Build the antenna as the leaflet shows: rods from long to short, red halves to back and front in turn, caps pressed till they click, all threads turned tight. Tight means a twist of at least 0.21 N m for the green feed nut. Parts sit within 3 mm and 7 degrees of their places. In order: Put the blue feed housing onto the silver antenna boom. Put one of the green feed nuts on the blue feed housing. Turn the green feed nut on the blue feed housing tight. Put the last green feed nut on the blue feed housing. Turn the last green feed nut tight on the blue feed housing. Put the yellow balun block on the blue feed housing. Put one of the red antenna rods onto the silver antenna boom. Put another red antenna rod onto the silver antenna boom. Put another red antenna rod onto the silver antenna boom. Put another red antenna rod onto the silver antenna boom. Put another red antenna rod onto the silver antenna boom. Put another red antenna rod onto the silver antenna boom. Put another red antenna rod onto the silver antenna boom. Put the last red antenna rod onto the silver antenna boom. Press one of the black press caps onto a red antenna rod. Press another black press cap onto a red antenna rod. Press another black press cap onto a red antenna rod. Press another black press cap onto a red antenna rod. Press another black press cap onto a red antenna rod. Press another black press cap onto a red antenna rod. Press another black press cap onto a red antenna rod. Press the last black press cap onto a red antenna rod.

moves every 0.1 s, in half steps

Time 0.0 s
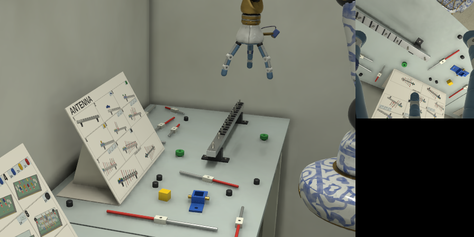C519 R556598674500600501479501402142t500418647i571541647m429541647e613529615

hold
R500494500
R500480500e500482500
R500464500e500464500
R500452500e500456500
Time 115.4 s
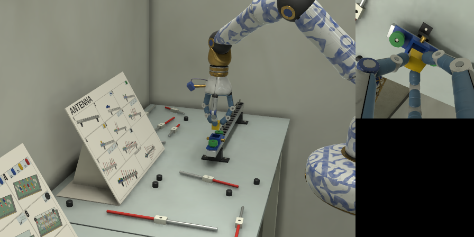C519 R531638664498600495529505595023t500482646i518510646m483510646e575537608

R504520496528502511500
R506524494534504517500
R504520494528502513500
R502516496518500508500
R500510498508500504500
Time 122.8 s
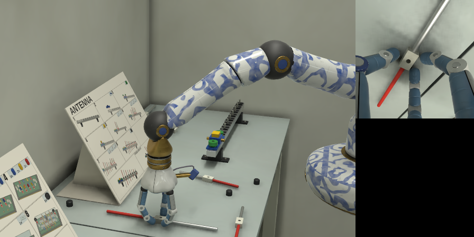C519 R487668559500600500471500404030t500466646i516509647m485508647e557568576

Rt500505500i495497500m505498500
Ri495497500m505497500
Rt500505501i495497500m505497500
Rt500505500i495497499m505497499
Rt500505500i495497500m505497500
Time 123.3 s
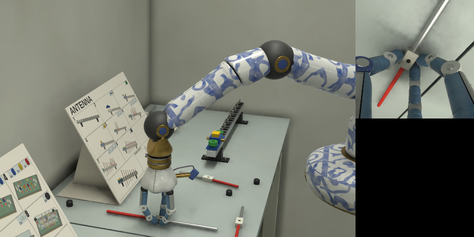C519 R487668559500600500471500404018t500472647i510506647m490506647e557568576

Rt500501500i495497500m505497500
Rt500502499i498499499m501499499
Rt500508497i492495494m508495494
Rt500515494i485491489m514491489
Rt500518492i481488485m519488485
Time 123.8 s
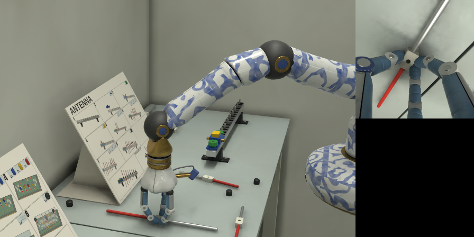C519 R487668559500600500471500404011t500474647i506504646m494504646e557568576

Rt500517493m518489486
Rt500517493
Rm518489487
hold
R500494500
R502468502
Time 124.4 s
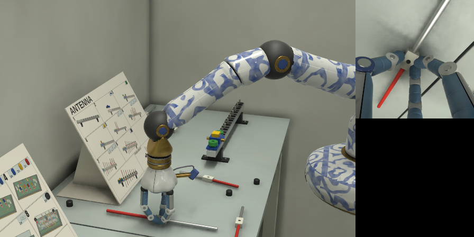C519 R487668559500600500471500404009t500475646i506504646m495504645e557568576

R508436504
R524414509
R544408519
R567416529
R583428534
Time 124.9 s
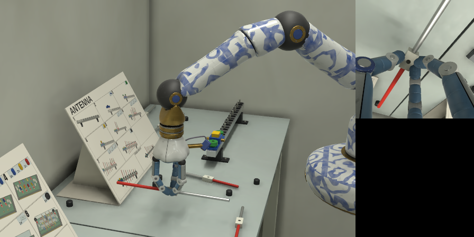C519 R494649562499600500471500404009t500475646i506504646m495504645e567548580

R593442538500502498500
R599452542
R599458542
R595460538
R579466532
